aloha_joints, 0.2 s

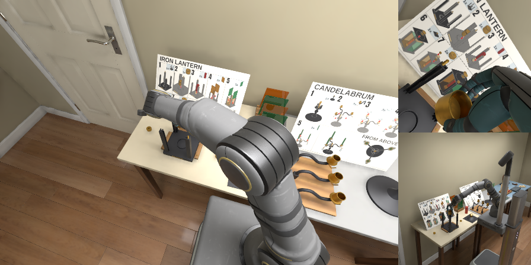R joints -59 29 -2 91 -44 51 83, 400 370 202, 0 -9 -100, 100 -2 0, 39, tips 13 12 104, 20 65 106, 5 64 105. Torso joints 567. Base. Head 16 56. Camera 8 180 747, 54 15 -83, 28 -96 0
[-1.033, 0.513, -0.029, 1.591, -0.761, 0.896, 1.452, 0.49, 0.013, 0.012, 0.104, 0.020, 0.065, 0.106, 0.005, 0.064, 0.105, 0.567, 0.000, 0.000, 0.000, 0.280, 0.978]

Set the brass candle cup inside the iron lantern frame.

[-1.055, 0.600, -0.058, 1.630, -0.819, 0.797, 1.556, 0.31, 0.013, 0.021, 0.103, 0.019, 0.061, 0.104, 0.005, 0.060, 0.104, 0.568, 0.000, 0.000, 0.000, 0.279, 0.978]
